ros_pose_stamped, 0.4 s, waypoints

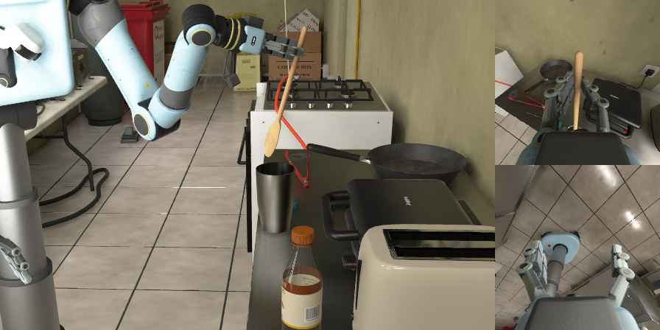R 516 -241 129, 0 0 -100, 0 -100 0, 104. L 485 486 415, 33 90 -29, 94 -35 -2, 11. Camera 1409 -477 622, -71 62 -33, 66 75 -1
right_pose: {position: {x: 0.5161, y: -0.2413, z: 0.1289}, orientation: {x: 1.000, y: 0.000, z: 0.000, w: 0.000}}
right_gripper: {position: 0.1040}
left_pose: {position: {x: 0.4849, y: 0.4861, z: 0.4147}, orientation: {x: -0.662, y: -0.456, z: -0.485, w: 0.345}}
left_gripper: {position: 0.0115}

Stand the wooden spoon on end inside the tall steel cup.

right_pose: {position: {x: 0.5164, y: -0.2413, z: 0.1286}, orientation: {x: 1.000, y: 0.000, z: 0.000, w: 0.000}}
left_pose: {position: {x: 0.4855, y: 0.4876, z: 0.2976}, orientation: {x: -0.661, y: -0.453, z: -0.486, w: 0.350}}
left_gripper: {position: 0.0000}
